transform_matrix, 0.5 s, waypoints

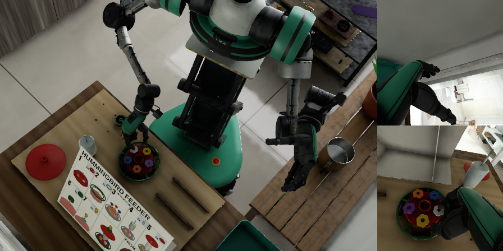R 435 -123 92, 15 39 -91, 84 -53 -9, 21, tips 15 21 124, 16 72 126, 6 43 74, -9 40 66, -21 39 59. L 529 322 673, 83 -55 10, -55 -78 31, 96, tips 15 12 123, 21 -106 124, 4 -106 125, -13 -107 122, -28 -104 102. Base. Camera 1011 224 1628, -43 -13 -89, -47 88 10
right matrix: 0.519 0.842 0.146 0.435 0.752 -0.531 0.389 -0.123 0.406 -0.092 -0.909 0.092; gripper: 0.021; thumb: 0.015 0.021 0.124; index: 0.016 0.072 0.126; middle: 0.006 0.043 0.074; ring: -0.009 0.040 0.066; little: -0.021 0.039 0.059
left matrix: 0.086 -0.551 0.830 0.529 0.312 -0.777 -0.547 0.322 0.946 0.306 0.104 0.673; gripper: 0.096; thumb: 0.015 0.012 0.123; index: 0.021 -0.106 0.124; middle: 0.004 -0.106 0.125; ring: -0.013 -0.107 0.122; little: -0.028 -0.104 0.102
base: 0.000 0.000 0.000

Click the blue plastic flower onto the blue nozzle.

right matrix: 0.521 0.841 0.145 0.435 0.749 -0.532 0.394 -0.119 0.409 -0.097 -0.907 0.068; index: 0.015 0.072 0.125; middle: 0.006 0.043 0.075; ring: -0.009 0.040 0.065
left matrix: 0.087 -0.551 0.830 0.529 0.311 -0.777 -0.547 0.322 0.946 0.306 0.104 0.673
